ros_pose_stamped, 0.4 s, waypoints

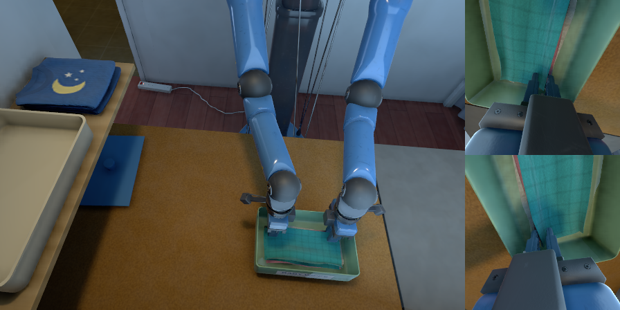R 664 -56 34, 11 2 -99, 99 1 11, 18. L 663 117 33, 10 1 -100, -100 0 -10, 18. Base. Camera 969 -162 862, -55 -4 -83, -9 100 2
right_pose: {position: {x: 0.6643, y: -0.0562, z: 0.0340}, orientation: {x: 0.703, y: 0.709, z: 0.044, w: 0.032}}
right_gripper: {position: 0.0176}
left_pose: {position: {x: 0.6632, y: 0.1167, z: 0.0331}, orientation: {x: -0.708, y: 0.705, z: -0.031, w: 0.038}}
left_gripper: {position: 0.0184}
base: {forward: 0.0000, left: 0.0000, turn_left: 0.000}

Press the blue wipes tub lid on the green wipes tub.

right_pose: {position: {x: 0.6646, y: -0.0559, z: 0.0461}, orientation: {x: 0.703, y: 0.710, z: 0.037, w: 0.032}}
left_pose: {position: {x: 0.6634, y: 0.1168, z: 0.0458}, orientation: {x: -0.708, y: 0.705, z: -0.031, w: 0.038}}
base: {forward: 0.0000, left: -0.0001, turn_left: 0.000}
